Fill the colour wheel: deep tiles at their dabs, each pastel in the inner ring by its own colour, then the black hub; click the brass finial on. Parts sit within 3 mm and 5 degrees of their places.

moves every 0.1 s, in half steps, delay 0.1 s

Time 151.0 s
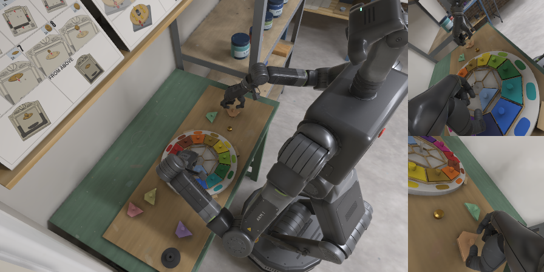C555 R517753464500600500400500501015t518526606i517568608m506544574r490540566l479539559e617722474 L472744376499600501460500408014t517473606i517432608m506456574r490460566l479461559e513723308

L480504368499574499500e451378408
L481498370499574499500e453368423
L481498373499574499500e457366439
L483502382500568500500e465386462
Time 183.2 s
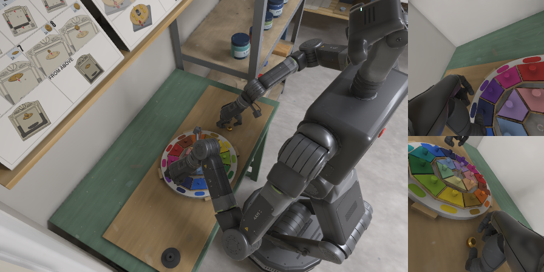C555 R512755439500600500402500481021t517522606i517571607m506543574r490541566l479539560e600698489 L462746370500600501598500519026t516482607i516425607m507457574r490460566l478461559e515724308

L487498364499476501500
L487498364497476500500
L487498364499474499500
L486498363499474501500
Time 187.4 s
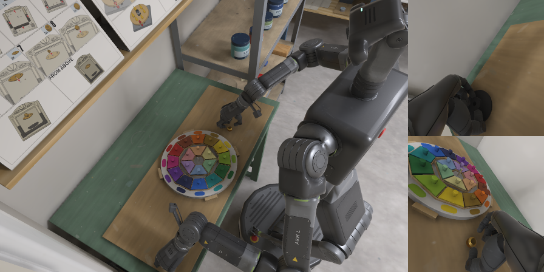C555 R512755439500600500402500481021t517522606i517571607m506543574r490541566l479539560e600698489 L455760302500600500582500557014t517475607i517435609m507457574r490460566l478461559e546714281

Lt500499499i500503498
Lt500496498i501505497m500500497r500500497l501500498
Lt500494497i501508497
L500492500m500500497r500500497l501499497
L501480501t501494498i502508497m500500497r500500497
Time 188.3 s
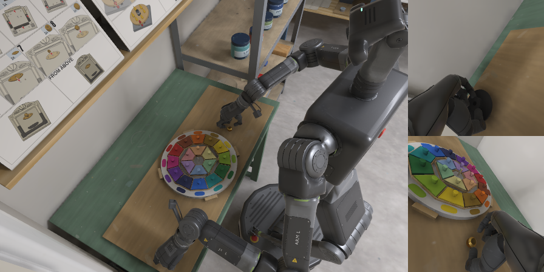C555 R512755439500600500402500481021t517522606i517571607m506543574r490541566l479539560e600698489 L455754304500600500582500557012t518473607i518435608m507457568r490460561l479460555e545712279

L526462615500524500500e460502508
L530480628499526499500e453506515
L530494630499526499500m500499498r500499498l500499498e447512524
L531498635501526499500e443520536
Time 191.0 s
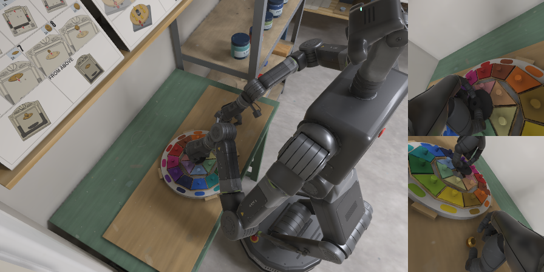C555 R512755439500600500402500481021t517522606i517571607m506543574r490541566l479539560e600698489 L477747396500600500600500495013t518473607i519435608m507455563r490457556l478458551e514729322

R501500501
R501502501 L503500500
R503504500
R501506499 L503502500
R501506499 L501502499
R501506499 L501504499
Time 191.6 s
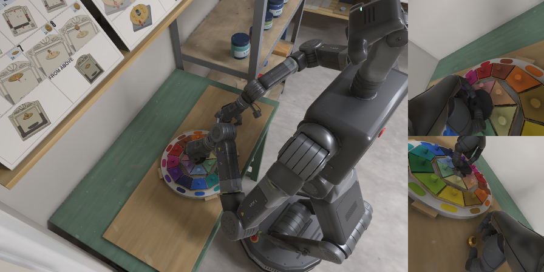C555 R512756439500600500402500481021t517522606i517571607m506543574r490541566l479539560e600698489 L478747396500600500600500495013t518473607i519435608m507455563r490457556l478458551e514729322

R503504500 L501504499
R501504501 L503504500
R501504501 L503506500
R503506500 L503508500
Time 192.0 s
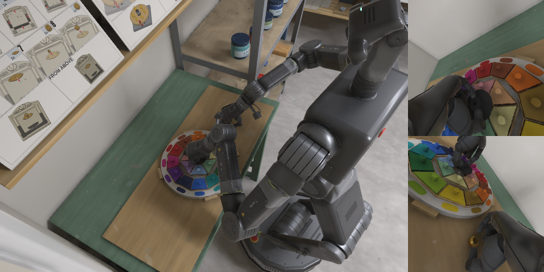C555 R512758439500600500402500481021t517522606i517571607m506543574r490541566l479539560e600699488 L478748395500600500600500495013t518473607i519435608m507455563r490457556l478458551e515729321

R503506500 L503508500
R503506500 L501508501
R501506501 L500510500
R500504500 L500510500
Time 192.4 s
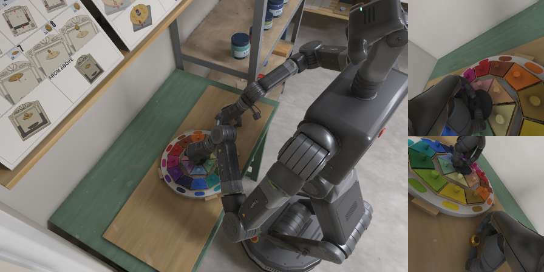C555 R512759439500600500402500481021t517522606i517571607m506543574r490541566l479539560e600700488 L478750396500600500600500495013t518473607i519435608m507455563r490457556l478458551e515730321

R500504500 L501510499
R501504499 L503510500
R503504500 L503508500
hold
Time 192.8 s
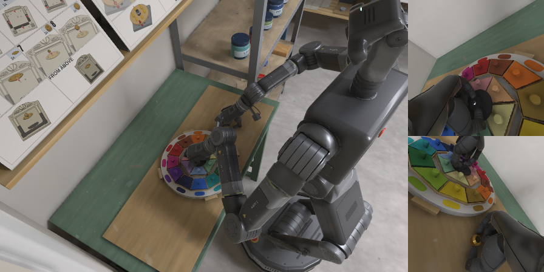C555 R512760439500600500402500481021t517522606i517571607m506543574r490541566l479539560e600700488 L478753395500600500600500495013t518473607i519435608m507455563r490457556l478458551e516730320

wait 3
Rt500504500i500496500 Lt500496498i500505498
Rt500505500i500495500 Lt500499500i500501500
Lt500501500i500499500
Ri501495500 Lt500502500i500499500
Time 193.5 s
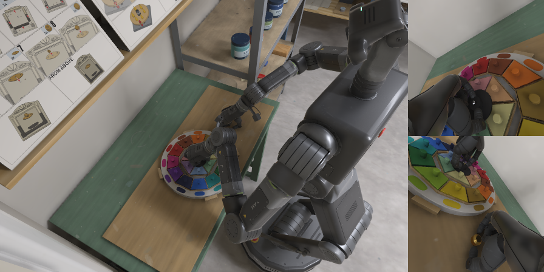C555 R512761439500600500402500481018t517524606i517569608m506543574r490541566l479539560e601701488 L478753395500600500600500495013t518473607i518435608m507455563r490457556l478458551e517730320

Rt501502500i501495500 Lt500503500i500498500
Ri501495500 Lt500503500i500497500
Rt500503500i500495500 Lt499507501i499491500m500501503r500501502l500501502
Rt500503500i499500500 Lt498507500i498489500m500500506r500501504
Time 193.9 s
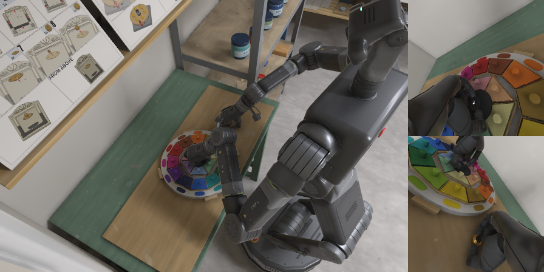C555 R512761439500600500402500481011t517528606i518563608m506543574r490541566l479539560e601701488 L478753395500600500600500495017t518476607i518433608m507455563r490457556l478458551e517730320

Rt500501499i500498499m500500499l500500499 Li498490499m500500506r501503505l501502505
Rt500503498i501496497m500500497r500500497l500500498 Li498493499m500500506r500501506l500501504
R500500500t500505497i501493496l501500497 Li499497500m500501505l500500503
Rm500500497r500500497 Li500502501m500501504r500499503l500500502
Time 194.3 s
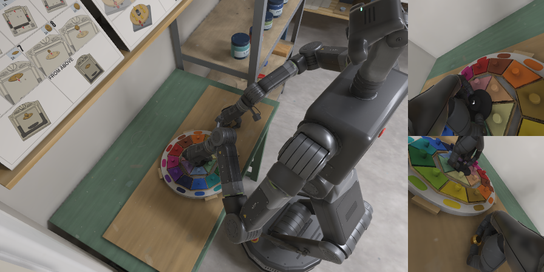C555 R512761439500600500402500481009t517529606i518562608m506543573r490541566l479539559e601701488 L478753395500600500600500495029t516482607i516421607m507455570r490460562l478460556e517730320

R501494499t500506498i501492497m500500497r500500497l501501497 L500494500i501504501r500500502
R503484500m500500497r500500497 L500484500t500498500i500503500r500500502l501501503
R499466496m500500497r500500497l500500498 L501470501t500495499i500504499m500500499r500501500l501501501
R490446487m500500497r500500497l500500498 L503456500t500499500i500501500m500500501r500500501l501500501
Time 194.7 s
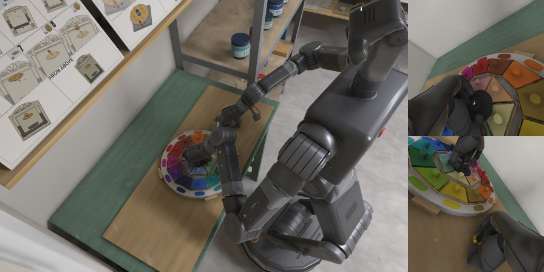C555 R512760439500600500402500481008t517530606i518562608m506543569r490540562l479540555e601700488 L478753395500600500600500495027t516482607i516423608m507456574r490460565l478460558e516730320

R476438470 L500450494t500501500l500500501
R461446449500502500500m500500497r500501497l500501498e438482480 L495456480500502500500l500500501
R445462430499504499500 L483460457499504499500
R438482420501504499500 L472456426499506499500e482464431
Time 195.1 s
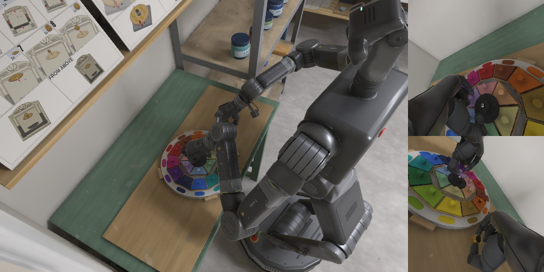C555 R507750434499600500402499481008t517530606i518562608m507543566r490541559l479540553e594697487 L477744394500600500600500495025t516481606i516425608m507456574r490460566l478461560e514729321

R436492417500504500500m500501498r499501498l500501499 L461456401500508500500
R437496416501504501500 L458470387499510501500
R437498419500504500500 L459488384500512500500
R437498419500504500500 L459496384500512500500
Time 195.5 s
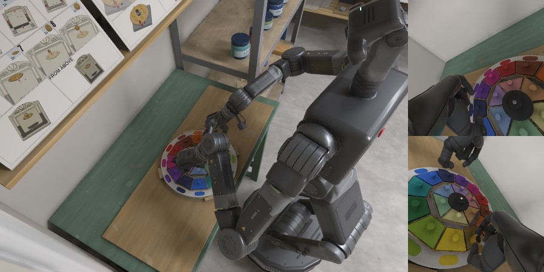C555 R494748418501600500401500484008t517530606i518562608m507544563r490542556l478541552e578698475 L470737376500600500599500490026t516481607i516425608m507456574r490460566l478461560e512720304

R441498423e437494422 L457496385500512500500
R447496429500504503500e445492425 L456496384499510501500
R457496444e457492436 L457496388499510501500
R469498460 L461496398499508501500
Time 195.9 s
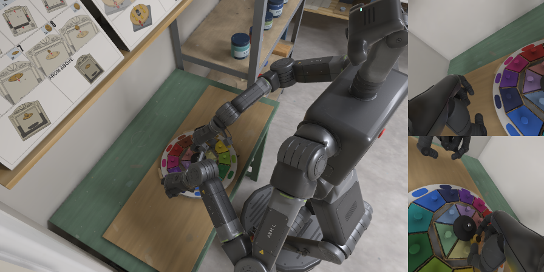C555 R482748402501600500401501487008t517530606i518562608m507544563r490542556l478541551e565697459 L461737353501600500598499481026t516481607i516425608m507456574r490460566l478461560e523708282

R482498479 L467496418500506503500
L478496443500504503500
L488498467
L496498487500502500500
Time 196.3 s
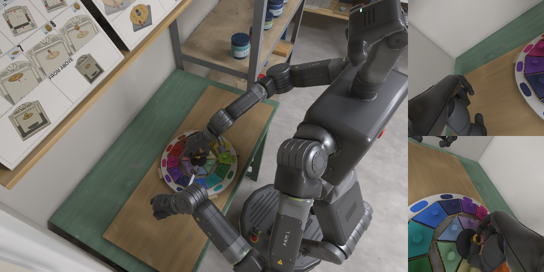C555 R477747396500600500401500487008t517530606i518562608m507544563r490542556l478541551e561697452 L454737336500600500597500476026t516481607i516425608m507456574r490460566l478461560e533705276

hold
hold
hold
hold
hold
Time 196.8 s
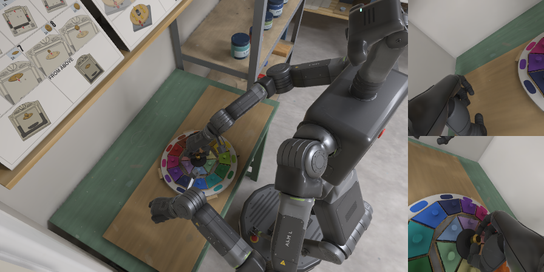C555 R477747396500600500401500487008t517530606i518562608m507544563r490542556l478541551e562697452 L454737334500600500597500475026t516481607i516425608m507456574r490460566l478461560e534705275

R500500503 L501498504
hold
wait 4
R503500503
R503502503
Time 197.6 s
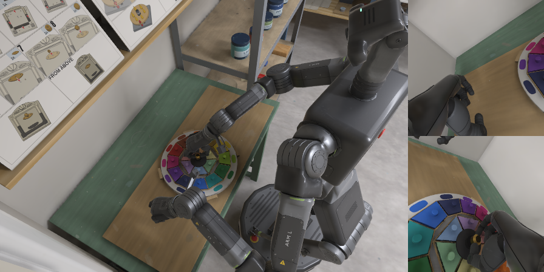C555 R477748396500600500401500487008t517530606i518562608m507544563r490542556l478541551e562697452 L454737334500600500597500475026t516481607i516425608m507456574r490460566l478461560e533705275

R501504501
R500504503
R501504501
R501504501
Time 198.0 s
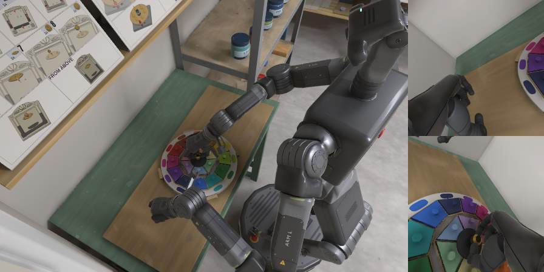C555 R477749397500600500401500487008t517530606i518562608m507544563r490542556l478541551e562697452 L454737334500600500597500475026t516481607i516425608m507456574r490460566l478461560e533705275

R501504501
R501504501
hold
hold
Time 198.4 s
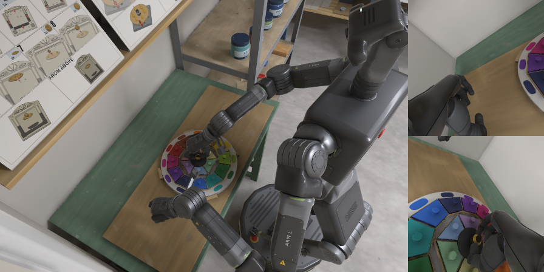C555 R477750396500600500401500487008t517530606i518562608m507544563r490542556l478541551e562698452 L454737334500600500597500475026t516481607i516425608m507456574r490460566l478461560e533705275

R501502501
R500504503t501509496i503487493r500501500
R500508503t501515493i503483490
R501512501
R503516500i501483490
R501520499m500501500l500501499 L499500501
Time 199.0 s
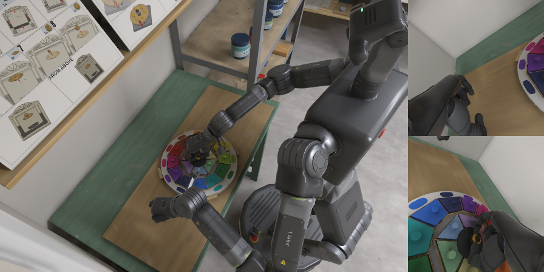C555 R477750397499600500401499487007t516531606i525561608m507544563r490542556l478541552e562698452 L454736334500600500597500475026t516481607i516425608m507456574r490460566l478461560e533705275

R501520501t505515493
R500520506t505515492
R499520507
hold
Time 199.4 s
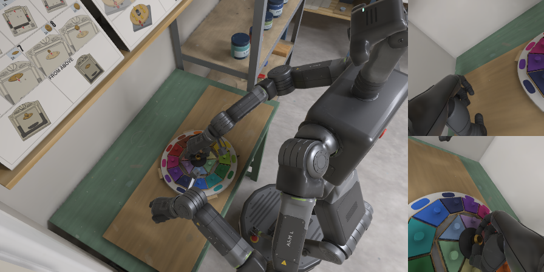C555 R478750396499600500401499486008t514531606i518563608m507545563r490543556l478542551e562698451 L454736334500600501597500475026t516481607i516425608m507456574r490460566l478461560e533705275

R500514506
R500508506
R500502506
R500498506
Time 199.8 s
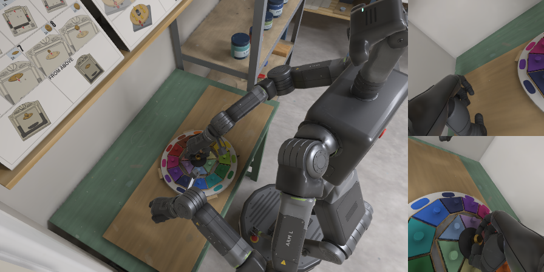C555 R477750396500600500401500486009t515530606i518563608m507545563r490543556l478542551e562698451 L454737334500600500597500475026t516481607i516425608m507456574r490460566l478461560e533705275

R500494506
R499492504
R500492503
R500492503
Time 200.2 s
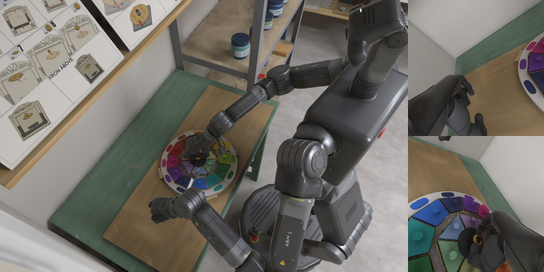C555 R477750396500600500401500487009t516530607i518562608m507545563r490543556l478542551e562698452 L453737334500600500597500476026t516481607i516425608m507456574r490460566l478461560e533705275

hold
hold
R501498501
hold
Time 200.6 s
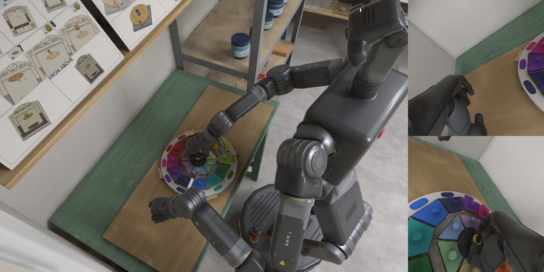C555 R477750396500600500401500487008t517530607i518562609m507545563r490543556l478542551e562698452 L453737334500600500597500475026t516481607i516425608m507456574r490460566l478461560e533705275

hold
Rt500516491
Rt500510495i502489494
R501496501t500502499i500498499
R500494503t500499500i500501500
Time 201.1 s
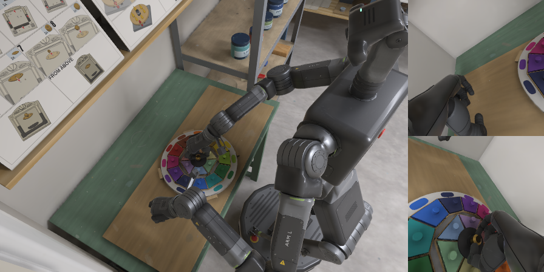C555 R477750396500600500401500487008t517530607i518562609m507545563r490543556l478542551e562698452 L453737334500600500597500475026t516481607i516425608m507456574r490460566l478461560e533705275

Rt500498500i500502500
Rt500497500i500502500
R501498501t500497499i500502499
Rt499493500i499507500m500499503r500499502l500499502
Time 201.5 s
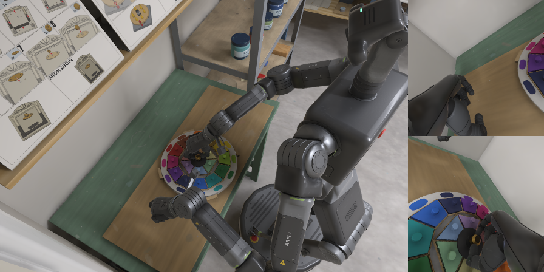C555 R477749397500600500401500487012t517528607i518564609m507545563r490543556l478542551e562698452 L454737334500600500597500475026t516481607i516425608m507456574r490460566l478461560e533705275

Ri499507499m500499506r500497504l500499503
Rt499497500r500498506l501498506
Rm500500506r500499504l501499503
R501494501m500499505
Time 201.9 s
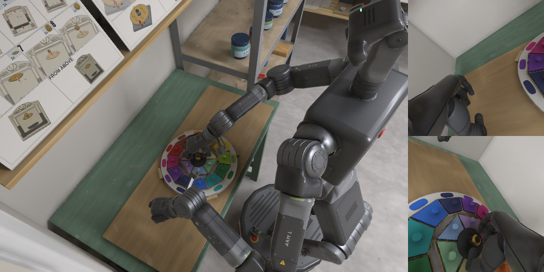C555 R477750396500600500401500487021t516522607i517571608m506544569r490540561l478540555e562698452 L453737334500600500597500475026t516481607i516425608m507456574r490460566l478461560e533705275

R501482501m500499504r500500502l500500502
R501466501m500500503
R501454501r500500502
R506452506r500500502l500500502e491474511
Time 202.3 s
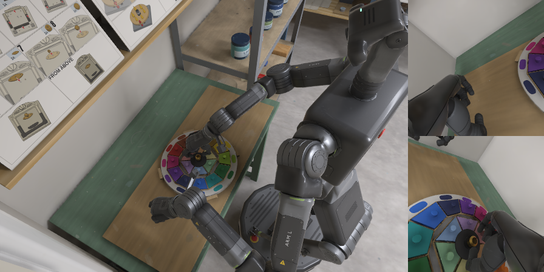C555 R477747396500600500401500487020t516522607i517572608m506543573r490540563l478540557e562697452 L453737334500600500597500475026t516481607i516425608m507456574r490460566l478461560e533705275

R518458516500502500500r500500502e497468528
R538466530500504500500e509468550
R565478551500506500500r500500501l501499501e532484570
R586486564499508499500e552500581
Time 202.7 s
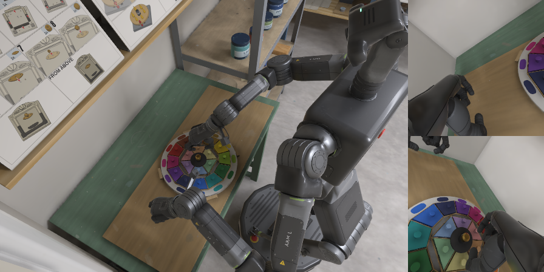C555 R482738400499600500401499489021t516522607i517572608m506544574r490540566l478540559e562691459 L453737334500600500597500475026t516481607i516425608m507456574r490460566l478461560e533705275

R597494576499510499500e569510584
R603498579500510497500e577510581
R601500577501510499500e586514573
R601500577501510499500e593518566
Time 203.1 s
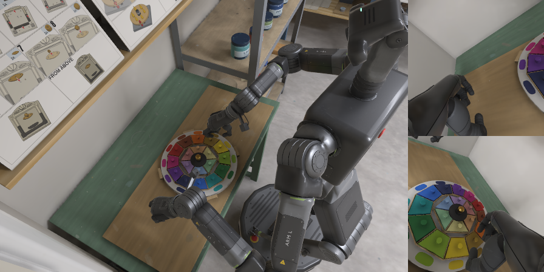C555 R501737415500600500400500495021t516522607i517572608m506544574r490540566l479539560e575692475 L454737334500600500597500475026t516481607i516425608m507456574r490460566l478461560e533705275

R603500579499510499500e601514563
R600500576499508499500e601500560
R593500569499508499500
R575500556501506499500
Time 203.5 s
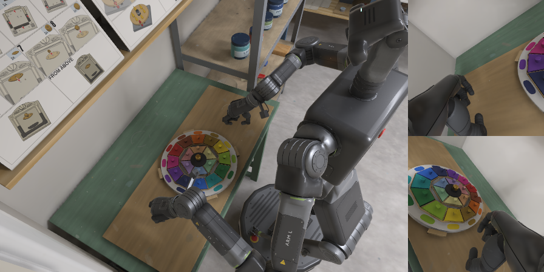C555 R521737429499600500400499502021t516522607i517572608m506544574r490540566l479539560e595694488 L454737334500600501597500475026t516481607i516425608m507456574r490460566l478461560e533705275

R551500540501504499500
R530500524
R511500511499502499500
R503500506
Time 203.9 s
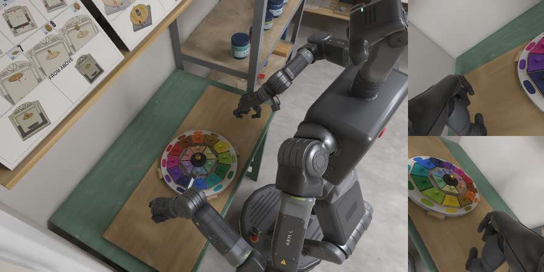C555 R530737436500600500400500504021t516522607i517572608m506544574r490540566l479539560e608693494 L454737334500600500597500475026t516481607i516425608m507456574r490460566l478461560e533705275

hold
hold
hold
hold
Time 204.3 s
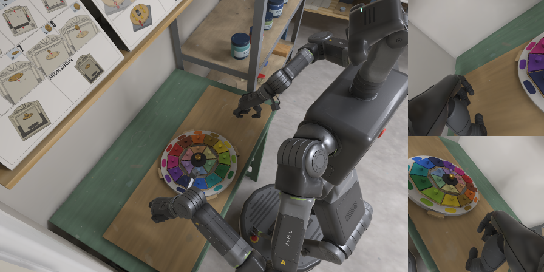C555 R530737436500600500400500505021t516522607i517572608m506544574r490540566l479539560e608693494 L454737334500600500597500475026t516481607i516425608m507456574r490460566l478461560e533705275

hold
hold
hold
hold
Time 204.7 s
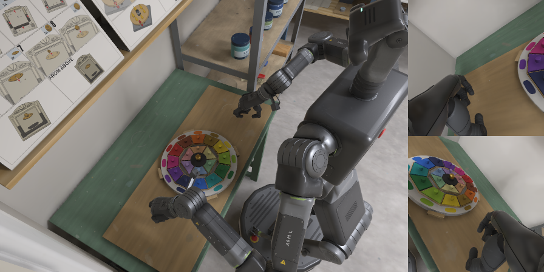C555 R530737436500600500400500505021t516522607i517572608m506544574r490540566l479539560e608693494 L454737334500600500597500475026t516481607i516425608m507456574r490460566l478461560e533705275

done
